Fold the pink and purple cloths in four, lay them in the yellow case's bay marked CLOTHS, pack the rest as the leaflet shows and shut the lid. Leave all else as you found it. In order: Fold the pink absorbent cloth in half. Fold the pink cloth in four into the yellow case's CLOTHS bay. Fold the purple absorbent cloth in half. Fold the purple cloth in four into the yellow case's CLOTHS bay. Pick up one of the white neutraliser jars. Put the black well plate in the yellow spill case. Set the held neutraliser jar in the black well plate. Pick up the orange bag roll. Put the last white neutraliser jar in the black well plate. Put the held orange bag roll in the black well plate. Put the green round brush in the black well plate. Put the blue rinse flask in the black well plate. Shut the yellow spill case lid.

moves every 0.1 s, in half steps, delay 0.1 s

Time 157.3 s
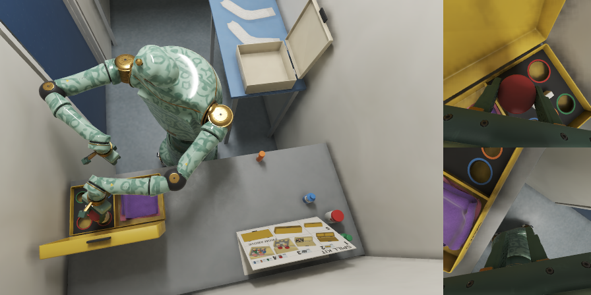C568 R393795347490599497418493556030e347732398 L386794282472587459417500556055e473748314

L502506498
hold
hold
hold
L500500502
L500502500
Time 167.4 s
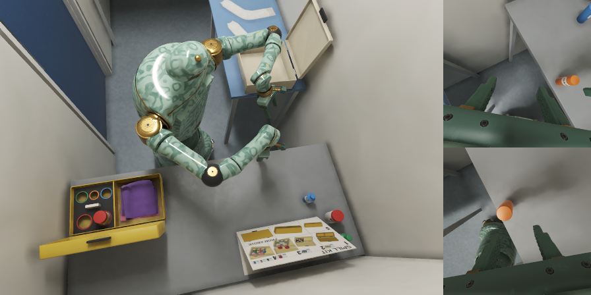C568 R570794359499600498506499400055e510739316 L585776410544587475450501413070e580736493

R529496518502482498500
R516498509500490498500
hold
hold
R500500500
hold
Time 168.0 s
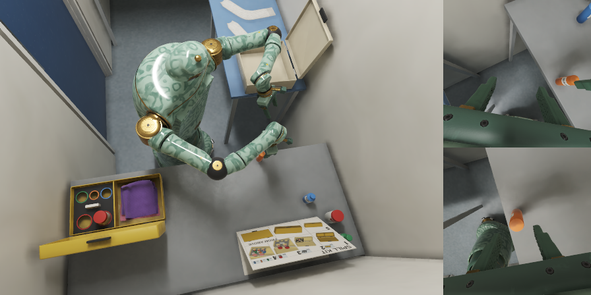C568 R575793363500600500519500402055e515741323 L585776410544587475450500413070e580736493

hold
R498510500
R498524500
R500540500e500534502
R500550502
R500548502
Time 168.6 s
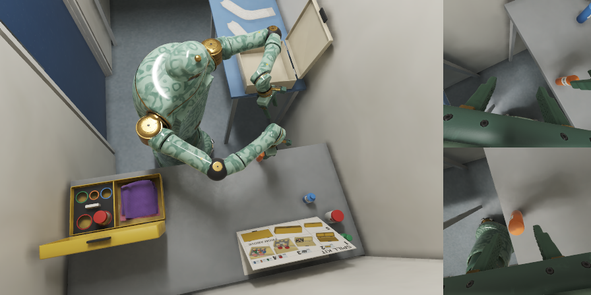C568 R575798363500600500518500402055e515745324 L585776410544587475450500413070e580736493

R500540500500500500497
R500528500
R500520500500500500484
R498512502
R498506502
